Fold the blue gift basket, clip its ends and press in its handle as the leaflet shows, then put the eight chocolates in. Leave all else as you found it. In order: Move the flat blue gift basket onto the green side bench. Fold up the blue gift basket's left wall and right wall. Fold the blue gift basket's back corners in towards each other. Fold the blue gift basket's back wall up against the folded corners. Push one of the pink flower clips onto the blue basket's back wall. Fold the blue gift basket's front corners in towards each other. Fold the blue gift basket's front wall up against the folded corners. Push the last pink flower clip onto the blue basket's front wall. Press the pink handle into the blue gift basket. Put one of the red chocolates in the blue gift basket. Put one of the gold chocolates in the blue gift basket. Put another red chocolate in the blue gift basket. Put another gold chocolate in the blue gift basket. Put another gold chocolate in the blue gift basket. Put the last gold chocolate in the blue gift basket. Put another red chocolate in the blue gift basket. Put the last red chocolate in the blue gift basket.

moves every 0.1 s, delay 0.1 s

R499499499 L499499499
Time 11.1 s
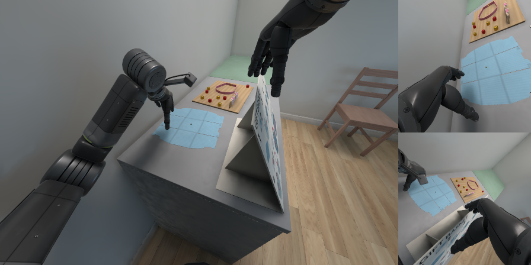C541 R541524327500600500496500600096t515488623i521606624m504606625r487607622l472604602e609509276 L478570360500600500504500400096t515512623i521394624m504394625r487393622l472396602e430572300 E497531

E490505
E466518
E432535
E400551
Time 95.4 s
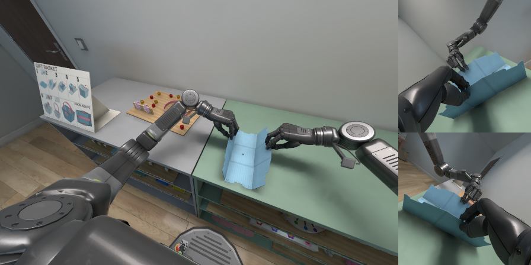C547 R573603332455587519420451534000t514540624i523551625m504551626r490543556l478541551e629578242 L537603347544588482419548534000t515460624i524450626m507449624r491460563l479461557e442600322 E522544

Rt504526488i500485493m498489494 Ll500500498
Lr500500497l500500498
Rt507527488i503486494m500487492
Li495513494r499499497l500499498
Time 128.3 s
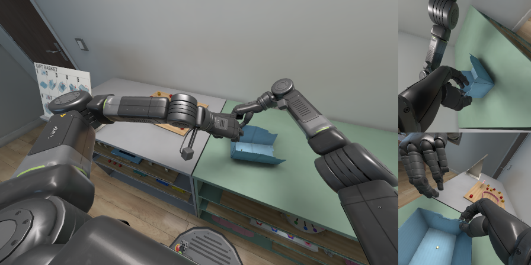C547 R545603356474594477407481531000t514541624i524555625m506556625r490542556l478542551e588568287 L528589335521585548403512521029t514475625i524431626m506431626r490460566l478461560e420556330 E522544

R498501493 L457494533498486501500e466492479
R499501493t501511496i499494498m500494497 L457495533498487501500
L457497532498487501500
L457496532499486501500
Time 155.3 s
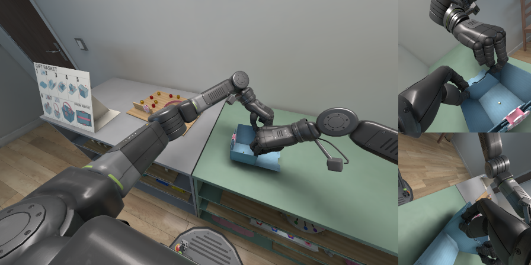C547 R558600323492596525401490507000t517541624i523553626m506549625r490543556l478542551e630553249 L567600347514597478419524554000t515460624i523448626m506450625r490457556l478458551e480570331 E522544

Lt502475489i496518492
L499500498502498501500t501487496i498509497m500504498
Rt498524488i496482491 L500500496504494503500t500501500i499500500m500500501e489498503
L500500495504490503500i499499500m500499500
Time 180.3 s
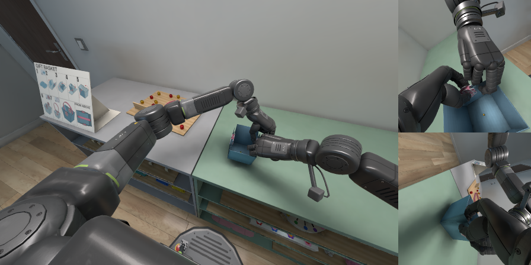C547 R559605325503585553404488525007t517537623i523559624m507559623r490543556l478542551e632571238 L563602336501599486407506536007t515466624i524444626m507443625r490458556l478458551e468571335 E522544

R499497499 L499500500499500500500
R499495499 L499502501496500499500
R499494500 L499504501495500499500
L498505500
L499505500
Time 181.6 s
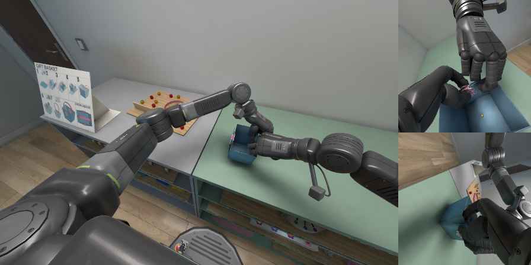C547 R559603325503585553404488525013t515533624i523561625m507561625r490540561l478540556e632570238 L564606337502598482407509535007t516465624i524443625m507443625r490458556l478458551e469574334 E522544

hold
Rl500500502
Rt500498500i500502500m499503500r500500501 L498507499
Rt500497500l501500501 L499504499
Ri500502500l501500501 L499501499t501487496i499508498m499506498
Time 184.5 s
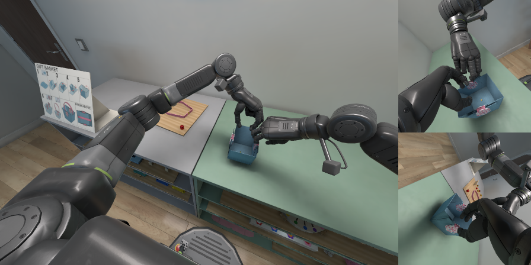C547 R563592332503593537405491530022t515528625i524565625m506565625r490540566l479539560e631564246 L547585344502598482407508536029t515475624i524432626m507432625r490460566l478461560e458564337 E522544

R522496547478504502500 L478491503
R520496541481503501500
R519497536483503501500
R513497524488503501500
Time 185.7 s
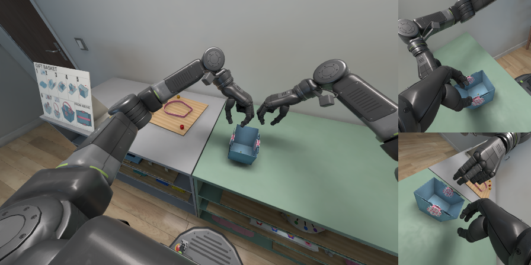C547 R575591353500600500407500537022t515528625i524565625m506565625r490540566l479539560e612556273 L540582345502598481407509535028t515475624i524432626m507432625r490460566l478461560e451564337 E522544

hold
R500499499
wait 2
B500502498
B498509489
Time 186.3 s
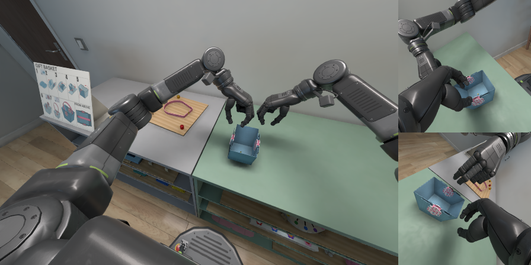C547 R575591353500600500407500537022t515528625i524565625m506565625r490540566l479539560e612556273 L540582345502598481407509535028t515475624i524432626m507432625r490460566l478461560e451564337 E522544

B495520475
B493533460
B492544448
B491553438
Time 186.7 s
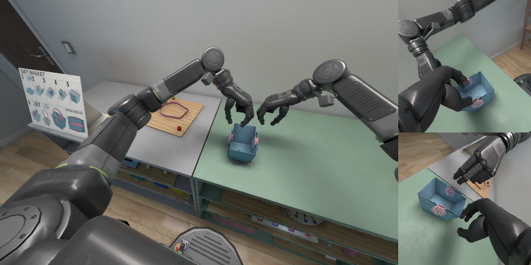C547 R574591353499600500407499537022t515528625i524565625m506565625r490540566l479539560e610556273 L539582345501598481407508535028t515475624i524432626m507432625r490460566l478461560e449564337 E522544

B489560429
B489564424
B489564423
B490562426
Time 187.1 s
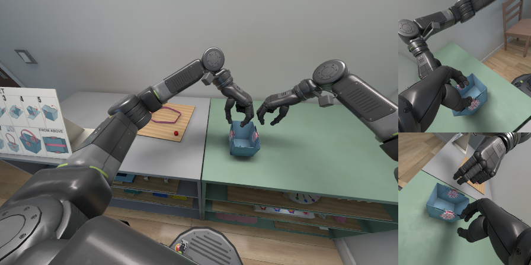C547 R575591353500600500407500537022t515528625i524565625m506565625r490540566l479539560e614556276 L540582345502598481407509535028t515475624i524432626m507432625r490460566l478461560e451564335 E522544

B491558431
B492551440
B492541451
B494529464
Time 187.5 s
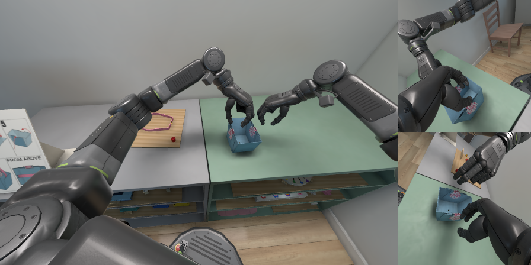C547 R575591353500600500407500537022t515528625i524565625m506565625r490540566l479539560e615556274 L540582345502598481407509535028t515475624i524432626m507432625r490460566l478461560e453564336 E522544

B496517479
hold
hold
hold
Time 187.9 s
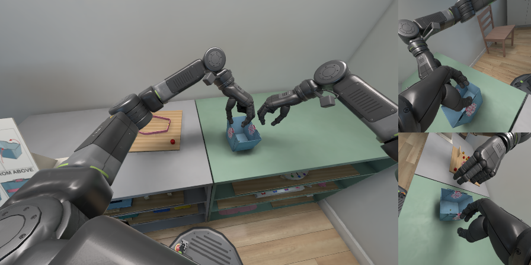C547 R576591353500600500407500537022t515528625i524565625m506565625r490540566l479539560e613556272 L541582345502598481407509535028t515475624i524432626m507432625r490460566l478461560e453564337 E522544

hold
hold
hold
hold
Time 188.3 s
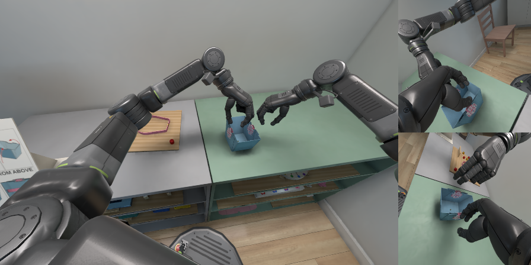C547 R575591353500600500407500537022t515528625i524565625m506565625r490540566l479539560e612556273 L540582345502598481407509535028t515475624i524432626m507432625r490460566l478461560e451564337 E522544

hold
hold
R499499499 L483486504501499500500t500498500i500502500m499501500
L465475510502497500500t501494499i499504499m499503499r500500499l500500499
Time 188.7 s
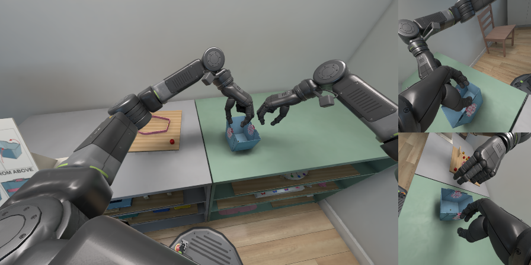C547 R575591353500600500407500537022t515528625i524565625m506565625r490540566l479539560e612556273 L540582345502598481407509535028t515475624i524432626m507432625r490460566l478461560e451564337 E522544

L451475515503496500500t500498500i500502500m500502500r499500500l501500500
R497498499 L447486516502497501500r500500501
R498499499 L445493518502497501500i500499500r500500501e461496492
L445496518502497500500e461496490
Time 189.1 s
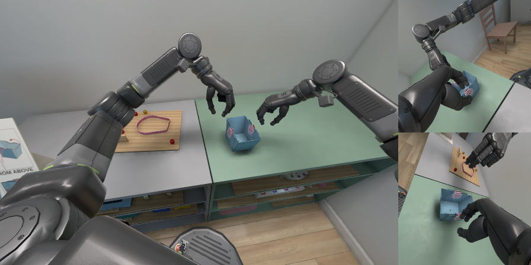C547 R575591353500600500407500537022t515528625i524565625m506565625r490540566l479539560e612556273 L521574352502599485405507531023t515472624i524434626m506434625r490460566l479461560e439561336 E522544

R500499499 L444498518502496501500
R499499499 L445499517502497501500
L445502517502497501500
L446503517502497501500
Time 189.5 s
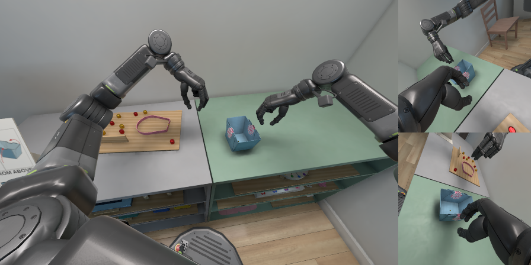C547 R574591353500600500407500537022t515528625i524565625m506565625r490540566l479539560e612556273 L498574360503599488404506527024t515473624i524434625m507434625r490460566l479461560e423560331 E522544

L445505518502496501500
L446506517502496501500
L447508517502497501500e478498486
L447509517502497501500e480495487
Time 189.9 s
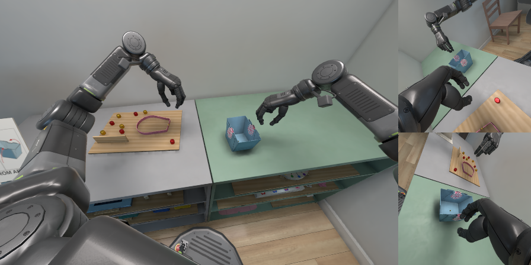C547 R574591353500600500407500537022t515528625i524565625m506565625r490540566l479539560e612556273 L476577368503600490403505522024t515473624i524434625m507434625r490460566l479461560e412560325 E522544

L447511517503497501500
L447512517503496501500
L448515516502497502500
L448517516502497502500
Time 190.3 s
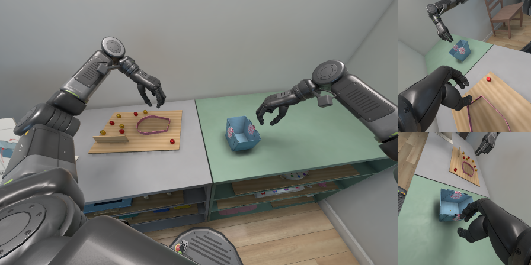C547 R574591353500600500407500537022t515528625i524565625m506565625r490540566l479539560e613556273 L455582376503600494402504517024t515473624i524434625m507434625r490460566l479461560e404559320 E522544

L449521516502497501500
L451523516503496501500
L455528514503496501500
L458533512503497502500
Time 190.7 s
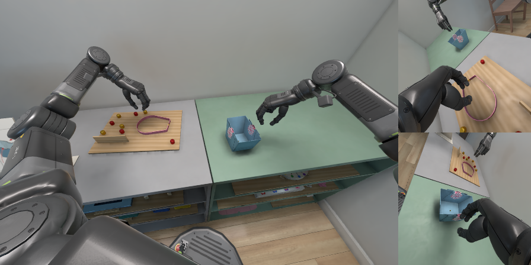C547 R575591353500600500407500537022t515528625i524565625m506565625r490540566l479539560e613556273 L434591383502600497401502513024t515473624i524434625m507434625r490460566l479461560e401560318 E522544

L467541509502497502500
L477544507502497502500
L489530503
L496510500
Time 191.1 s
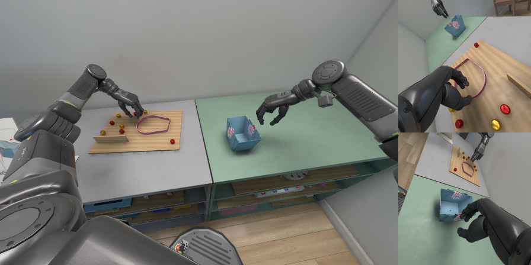C547 R575591353500600500407500537022t515528625i524565625m506565625r490540566l479539560e613556273 L422608388500600499400500508024t515473624i524434625m507434625r490460566l479461560e402564318 E522544

L500499499
Le500496500
hold
hold
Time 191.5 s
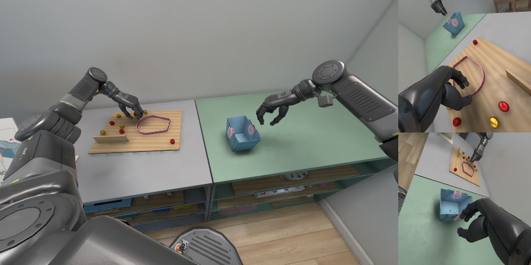C547 R575591353500600500407500537022t515528625i524565625m506565625r490540566l479539560e613556273 L421609388500600500400500508024t515473624i524434625m507434625r490460566l479461560e402564318 E522544

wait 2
L501498498
R501498498 L502498497
L502498497
R501498498 L502498498
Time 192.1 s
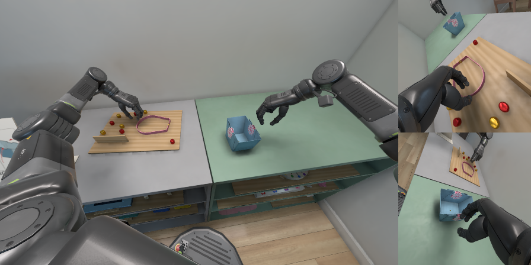C547 R575591353500600500407500537022t515528625i524565625m506565625r490540566l479539560e613556273 L421609388500600500400500508024t515473624i524434625m507434625r490460566l479461560e402564318 E522544

hold
hold
L500509499
L499519499
L499523499
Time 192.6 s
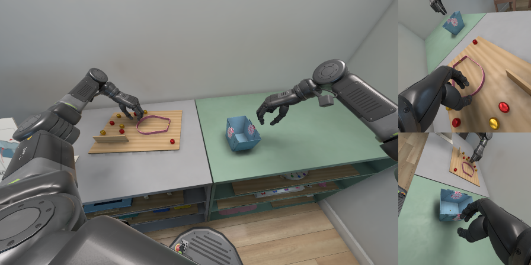C547 R575591353500600500407500537022t515528625i524565625m506565625r490540566l479539560e613556273 L422611388500600500400500508024t515473624i524434625m507434625r490460566l479461560e402564318 E522544

L500519499t500499500m500501500
L501514498t500495499i500502500m500503499r500500499l500500499
L501509498t500499500i500501500m500501500l500501500
L501504499t500495499i500503499m500503499l500500499
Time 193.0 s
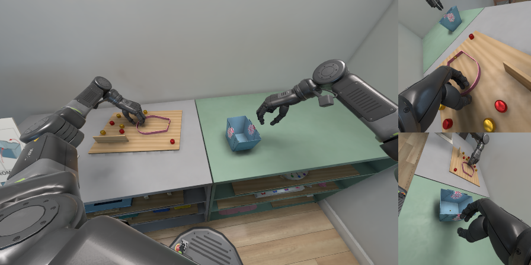C547 R575591353500600500407500537022t515528625i524565625m506565625r490540566l479539560e613556273 L421619388500600500400500508020t515470624i524435625m507435625r490460566l479461559e403567318 E522544

Lt500501500i501500500m500499500l500500501
Li500500501r500500501l500500501
Lt500500501i500501501m500502501l500500501
Lt500497500i500504500m500504500
Lt500496500i500506500m500505500l500500499
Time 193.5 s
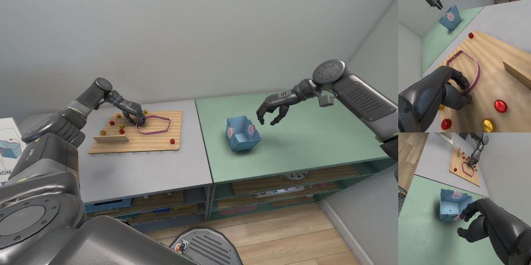C547 R575591353500600500407500537022t515528625i524565625m506565625r490540566l479539560e613556273 L421620388500600500400500508020t515470624i524436625m507435625r490460566l479461560e403568318 E522544

Lt500495500i500506500m500505500
Li500506500m500505500
Lt500496500i500507499m500505500
Lt500496500i500508499m500505500
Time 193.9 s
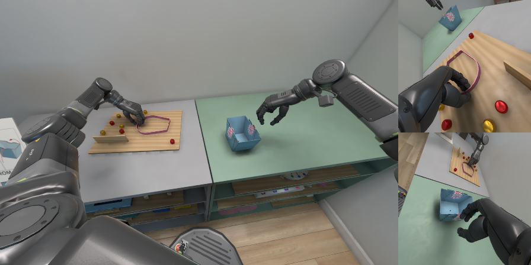C547 R575591353500600500407500537022t515528625i524565625m506565625r490540566l479539560e613556273 L422620388500600500400500508009t515465624i524441626m507442625r490460566l478461559e403568318 E522544

Lt500496500m500505500
Lt500496500m500505500
Lt500497499i499502499m500501499r500500499
Lt501490496i498505498m499503497r500499498l500500498
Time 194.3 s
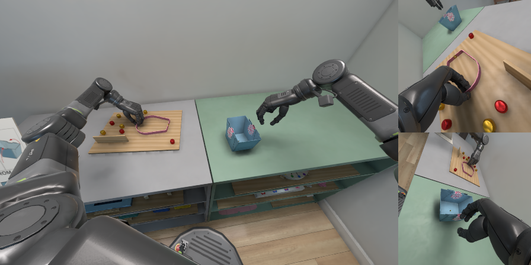C547 R575591353500600500407500537022t515528625i524565625m506565625r490540566l479539560e613556273 L421620388500600500400500508000t515463625i525447626m507447626r490460566l478461559e403568318 E522544

Lt502484494i497507497m499506496r500500497l501500497
Lt502483493i498508496m499507496r500500497
Lt502485494m499508496r500500497l501499497
Li498508497r500500497
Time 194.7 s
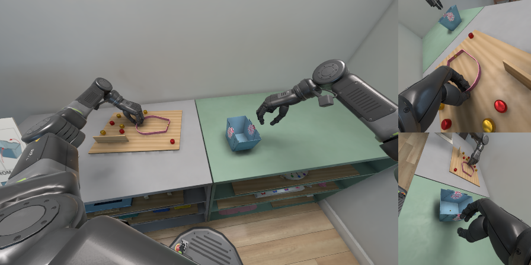C547 R575591353500600500407500537022t515528625i524565625m506565625r490540566l479539560e613556273 L421620388500600500400500508000t515461624i523448625m506447625r490460564l479461557e403568318 E522544

Lr500500497l500499498
Lr500500497l500500498
hold
L500496499m500507497r500499497l500499498
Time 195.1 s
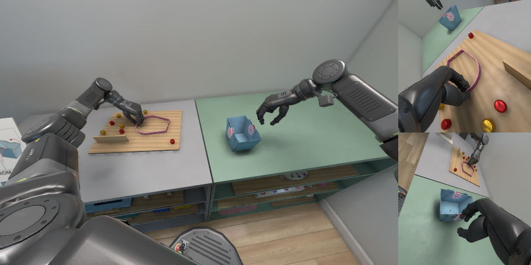C547 R575591353500600500407500537022t515528625i524565625m506565625r490540566l479539560e613556273 L421620388500600500400500508000t515461624i523448625m505447625r490460560l479460554e403568318 E522544

L500490499
L501481499
L501472498t501485495r499499499l500499499
L503465496501496500500
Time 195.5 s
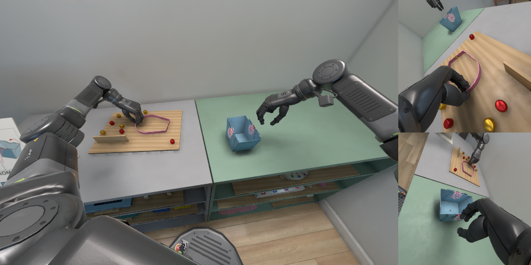C547 R575591353500600500407500537022t515528625i524565625m506565625r490540566l479539560e613556273 L421617388500600500400500508000t515461624i523448625m506447625r490459557l479459552e403567318 E522544

L508459491500488500500
L514455487500480500500r500499499l500500499
L520456484500476500500
L525459482500471500500
